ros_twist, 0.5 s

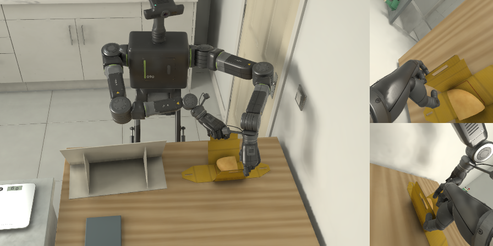R 403 277 123, 24 29 -93, 58 72 38, 28, tips 16 17 107, 17 77 108, 6 43 74, -10 40 66, -22 39 60. L 574 354 128, -25 -2 -97, -96 -8 25, 28, tips 16 -17 107, 16 -75 106, 7 -43 75, -10 -40 66, -22 -39 60. Base. Camera 1708 -23 1466, -72 7 -69, 6 100 5

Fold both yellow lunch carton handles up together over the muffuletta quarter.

right_twist: {linear: {x: 0.043, y: 0.004, z: 0.021}, angular: {x: 0.04, y: -0.03, z: 0.00}}
right_gripper: {position: 0.029}
right_thumb: {thumb_x: 0.000, thumb_y: 0.000, thumb_z: 0.000}
right_index: {index_x: 0.000, index_y: 0.000, index_z: 0.000}
right_middle: {middle_x: 0.000, middle_y: 0.000, middle_z: 0.000}
right_ring: {ring_x: 0.000, ring_y: 0.000, ring_z: 0.000}
right_little: {little_x: 0.000, little_y: 0.000, little_z: 0.000}
left_twist: {linear: {x: -0.050, y: -0.004, z: 0.018}, angular: {x: 0.00, y: 0.00, z: 0.00}}
left_gripper: {position: 0.028}
left_thumb: {thumb_x: 0.000, thumb_y: 0.000, thumb_z: 0.000}
left_index: {index_x: -0.001, index_y: -0.003, index_z: 0.003}
left_middle: {middle_x: 0.000, middle_y: 0.000, middle_z: -0.002}
left_ring: {ring_x: 0.000, ring_y: 0.000, ring_z: 0.000}
left_little: {little_x: 0.000, little_y: 0.000, little_z: 0.000}
cmd_vel: {linear: {x: 0.000, y: 0.000}, angular: {z: 0.000}}
